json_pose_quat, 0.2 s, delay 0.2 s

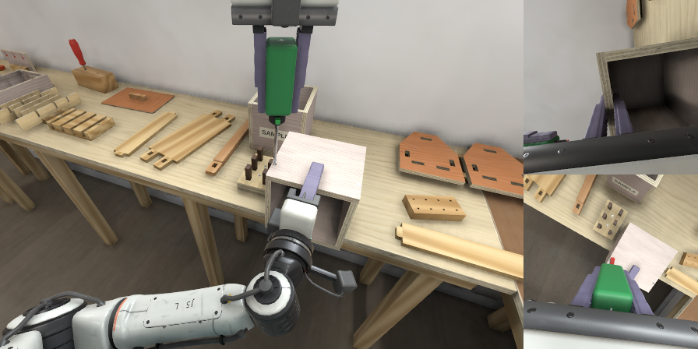R 532 -26 302, 2 1 -100, 0 -100 -1, 42. L 514 -106 163, 93 -36 0, 0 0 -100, 12. Base. Head 0 43. Camera 151 0 497, 73 0 -68, 0 -100 0
{"right": {"position": [0.532, -0.026, 0.302], "rotation": [0.004, -1.000, 0.000, -0.011], "gripper": 0.042}, "left": {"position": [0.514, -0.106, 0.163], "rotation": [0.401, -0.401, 0.582, -0.583], "gripper": 0.012}, "base": [0.000, 0.000, 0.000], "head": [0.001, 0.751]}

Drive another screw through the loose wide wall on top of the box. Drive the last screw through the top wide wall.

{"right": {"position": [0.533, -0.026, 0.289], "rotation": [0.001, -1.000, 0.002, -0.005], "gripper": 0.032}, "left": {"position": [0.514, -0.106, 0.158], "rotation": [0.399, -0.405, 0.588, -0.576], "gripper": 0.000}, "head": [0.003, 0.751]}
